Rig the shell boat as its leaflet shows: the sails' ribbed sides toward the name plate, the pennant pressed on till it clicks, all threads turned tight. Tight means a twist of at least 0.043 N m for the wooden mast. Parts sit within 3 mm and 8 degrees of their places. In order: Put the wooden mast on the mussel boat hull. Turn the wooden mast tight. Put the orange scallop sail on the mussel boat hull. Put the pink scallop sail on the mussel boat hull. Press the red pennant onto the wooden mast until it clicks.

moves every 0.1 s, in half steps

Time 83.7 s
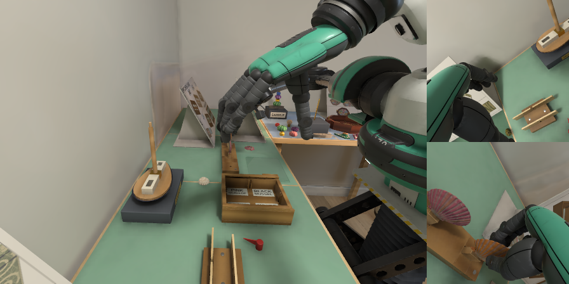C524 R521582449500593538400500499006t515533625i524555626m507554626r490540566l478539560e614527480 L522530316500600500600500498096t515512623i521394624m504394625r487393622l472396602e567519242

Rt501509497i499496498m499498498r500500497l501500497
Rm499500498
Rt501510497i499495498m500497498r500500497
Rr500500497l501500497
Rm500495499
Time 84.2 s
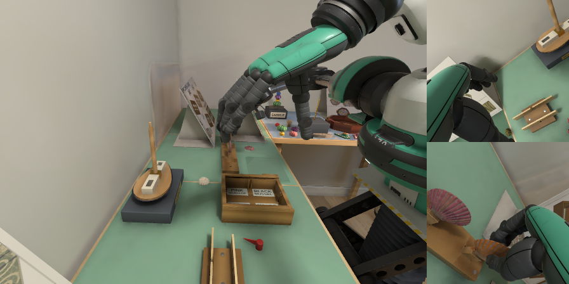C524 R521582449500593538400500499004t515535624i524554626m507555625r490540562l479539556e614527480 L522530316500600500600500498096t515512623i521394624m504394625r487393622l472396602e567519242

Rt501508498r500500497
Rr500501497l500501498
hold
hold
R501482502
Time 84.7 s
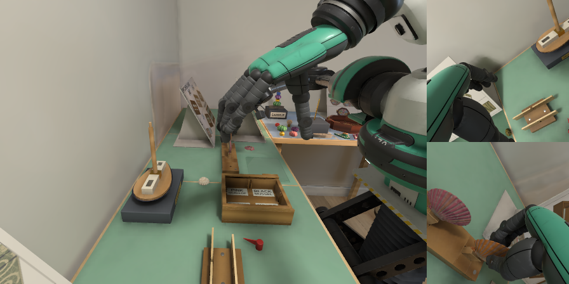C524 R521582449500593538400501499004t515535625i524554626m506554626r490541559l479540553e614527480 L522530316500600500600500498096t515512623i521394624m504394625r487393622l472396602e567519242

R500462500i499496499r499501499l500501499
R498440497
R493424492
R482410485
R474402478
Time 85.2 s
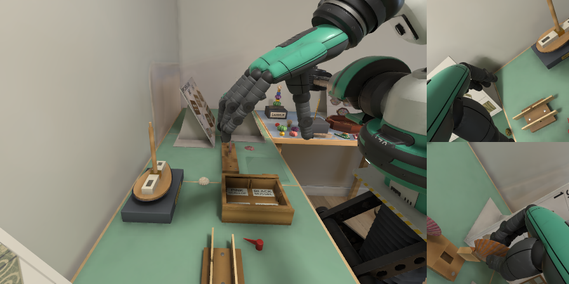C524 R518563446500593538400500499004t515535625i524554626m506554626r490541558l479541552e611528480 L522529316500600500600500498096t515512623i521394624m504394625r487393622l472396602e567519242

R467400470502500499500
R466400469e401542472
R465400467
R465398467
R465400467e407478454
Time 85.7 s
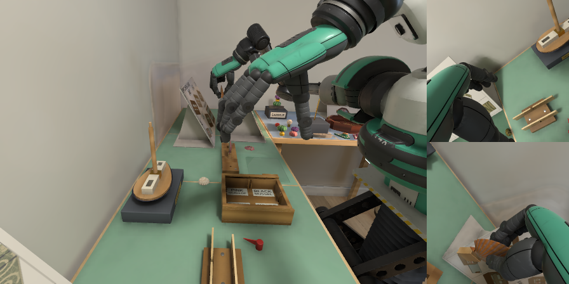C524 R509536438501593538400501499004t515535625i524554626m506554626r490541558l479541552e585537472 L522530317500600500600500498096t515512623i521394624m504394625r487393622l472396602e567519242

R465400467501498502500e431446464
R466400469e446426466
R468400468e454418464
R468400468e465410463
R465400467e471406457
